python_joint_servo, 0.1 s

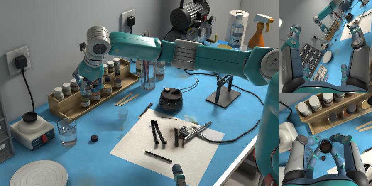R joints 52 61 -26 71 -131 95 30, 573 -549 144, 23 -29 -93, -88 34 -32, 30, tips 0 -21 122, 22 0 122, 0 22 122, -22 0 122. L joints 29 25 -4 123 -85 68 -125, 402 82 293, 12 -99 -7, -99 -11 -10, 126, tips 0 73 123, 73 0 123, 0 -73 123, -73 0 123. Torso joints 398. Camera 506 482 787, -9 -83 -55, -100 10 2
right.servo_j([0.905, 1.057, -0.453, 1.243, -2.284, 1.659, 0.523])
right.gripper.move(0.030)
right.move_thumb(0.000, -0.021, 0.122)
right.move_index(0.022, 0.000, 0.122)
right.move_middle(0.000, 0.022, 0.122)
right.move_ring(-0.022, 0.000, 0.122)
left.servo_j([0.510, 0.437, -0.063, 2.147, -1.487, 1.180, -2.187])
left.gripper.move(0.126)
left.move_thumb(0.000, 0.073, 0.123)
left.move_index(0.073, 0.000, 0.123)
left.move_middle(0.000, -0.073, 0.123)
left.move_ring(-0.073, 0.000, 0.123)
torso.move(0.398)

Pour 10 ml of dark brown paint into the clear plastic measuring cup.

right.servo_j([0.888, 1.043, -0.375, 1.230, -2.243, 1.740, 0.614])
right.gripper.move(0.015)
right.move_thumb(0.000, -0.008, 0.116)
right.move_index(0.001, 0.000, 0.112)
right.move_middle(0.000, 0.000, 0.111)
right.move_ring(0.000, 0.000, 0.111)
left.servo_j([0.513, 0.439, -0.062, 2.149, -1.487, 1.180, -2.183])
torso.move(0.397)
